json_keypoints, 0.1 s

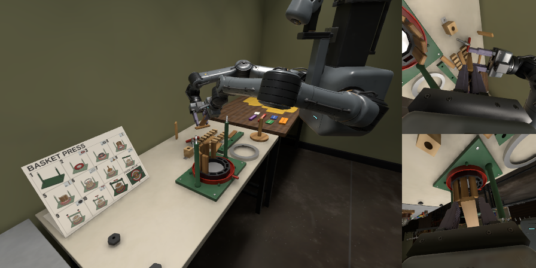R 596 -154 220, -29 64 -71, -91 -42 -1, 46. L 565 -86 287, 30 -64 -71, 29 -64 71, 11. Base. Camera 516 904 664, 7 -90 -44, -100 -7 -2
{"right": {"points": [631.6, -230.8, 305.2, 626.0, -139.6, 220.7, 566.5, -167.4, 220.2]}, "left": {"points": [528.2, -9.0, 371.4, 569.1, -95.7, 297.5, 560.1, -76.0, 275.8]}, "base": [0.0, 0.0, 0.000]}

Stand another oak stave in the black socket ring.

{"right": {"points": [633.9, -237.8, 309.1, 628.6, -147.3, 224.0, 568.9, -174.5, 224.0]}, "left": {"points": [528.1, -9.0, 371.5, 567.6, -92.3, 294.0, 561.7, -79.4, 279.8]}, "base": [0.0, -0.1, 0.000]}
